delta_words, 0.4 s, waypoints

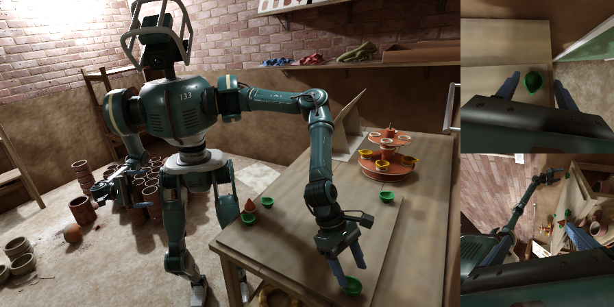R -372 472 786, 97 -11 -21, 3 94 -35, 110. L 227 566 437, 26 88 -39, -81 -2 -59, 68. Base. Camera 655, -6 43 90, 99 13 0

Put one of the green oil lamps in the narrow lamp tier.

R right 0 L right 6 down 49 tipaway 0 B500500500
